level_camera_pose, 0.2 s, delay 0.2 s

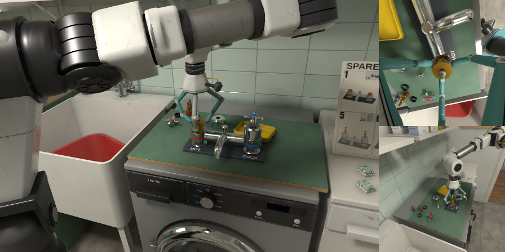R 2 455 805, 0 100 0, -93 0 -38, 50, tips 0 -31 170, 27 15 170, -27 15 170. Base. Camera 1383, -3 48 88, 100 6 0
R500614451500600500407500462050t500500500i500500500m500500500 B500500500

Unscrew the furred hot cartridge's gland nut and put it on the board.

R500614451500600500411500546050t500501500
